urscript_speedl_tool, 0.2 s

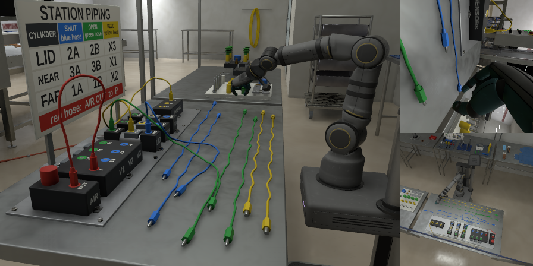R 160 281 1348, 14 72 68, -99 4 16, 11, tips 12 23 104, 13 57 106, 5 37 62. Base. Camera 357, 0 31 95, 100 0 0

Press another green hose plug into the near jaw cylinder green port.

speedl(in_tool([0.053, -0.011, 0.060, 0.04, 0.00, 0.00]), a=5)
rq_move(219)
set_thumb([0.000, 0.000, 0.000])
set_index([0.000, 0.000, 0.000])
set_middle([0.000, 0.000, 0.000])
set_base([0.000, 0.000, 0.00])
